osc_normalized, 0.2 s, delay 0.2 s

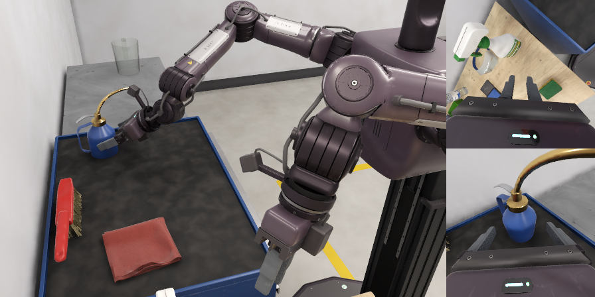R 710 -348 63, 73 -46 -50, -53 -85 1, 110. L 519 346 192, 33 8 -94, -77 -55 -32, 25. Camera 687 683 648, -24 -81 -54, -96 29 -1

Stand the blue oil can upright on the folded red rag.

[0.073, -0.049, -0.050, 0.000, 0.000, 0.000, -1.00, 0.000, 0.000, 0.000, 0.000, 0.000, 0.000, 0.55]
